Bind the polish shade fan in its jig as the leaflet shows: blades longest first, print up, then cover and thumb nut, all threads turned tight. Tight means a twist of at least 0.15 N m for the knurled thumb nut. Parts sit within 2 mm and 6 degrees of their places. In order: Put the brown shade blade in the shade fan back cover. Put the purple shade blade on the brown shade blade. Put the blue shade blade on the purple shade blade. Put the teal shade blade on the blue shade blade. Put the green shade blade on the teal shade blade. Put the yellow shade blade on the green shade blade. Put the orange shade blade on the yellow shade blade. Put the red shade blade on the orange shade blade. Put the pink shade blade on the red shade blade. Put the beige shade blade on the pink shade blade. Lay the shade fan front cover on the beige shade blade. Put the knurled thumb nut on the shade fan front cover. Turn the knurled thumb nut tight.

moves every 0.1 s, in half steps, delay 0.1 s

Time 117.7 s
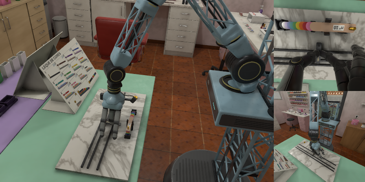C534 R485679458500600500485500401000t500490675i530606671m500509678r470605671e542510475

R503448499500508500500
R508432495500518500500i500494503
R513430494500530500500i500495502r500499500
R520442491501544498500
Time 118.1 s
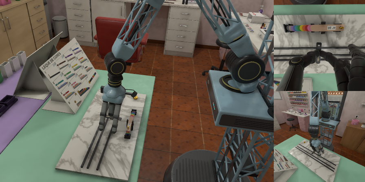C534 R486667457499600500473500404000t500490675i530597675m500509678r470598675e551502474

R525458487499556497500
R527476486498568499500r500498501
R530490486498574499500
R531498484500576500500
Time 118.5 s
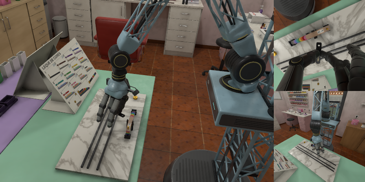C534 R491661455500600499438499421000t500490675i530595676m500509678r470597675e557498470

R532500482501576498500
R532500482501576498500
R531500484498574499500
R530502486498570499500
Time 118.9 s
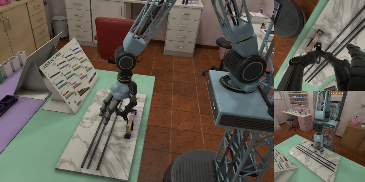C534 R497661452500600500407500464000t500490675i530595676m500509678r470596676e562496461

R527500486500564500500
R522500488500552500500
R516500489500540500500
R510502495500526500500
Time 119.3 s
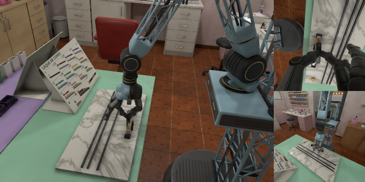C534 R502661449500600500400500506000t500490675i530595676m500509678r470596676e565494455

R506502499500514500500
hold
R502500501
hold
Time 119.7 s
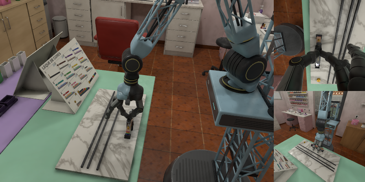C534 R503661449500600500401500515000t500490675i530595676m500509678r470596676e566494453

R501500498500500500500
R500500500
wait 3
R500506493
R498510487
R500514486
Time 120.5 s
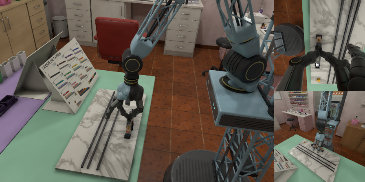C534 R503662448500600500401500515000t500490675i530595676m500509678r470596676e566494453

R499512490
R500512496
R499512497
R499510497
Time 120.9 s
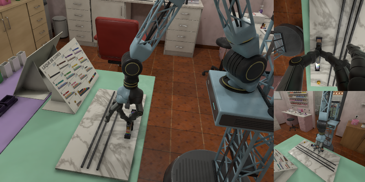C534 R503665446500600500401500515000t500490675i530595676m500509678r470596676e563496451

R499506497
R500506500
R500510500
R500514500
